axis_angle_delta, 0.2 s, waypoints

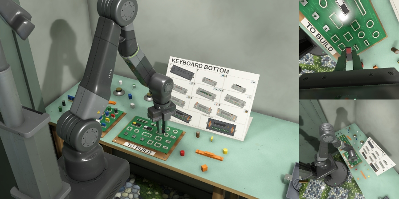R 392 -154 91, 0 0 -100, 85 -53 0, 14. Base. Camera -631 -663 1039, 72 40 -57, 47 -88 -2

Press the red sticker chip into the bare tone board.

position: 0.9 5.0 -0.9; rotation: 0.00 0.00 1.00 16.9; gripper: 0.0
base: 0.0 0.0 0.0
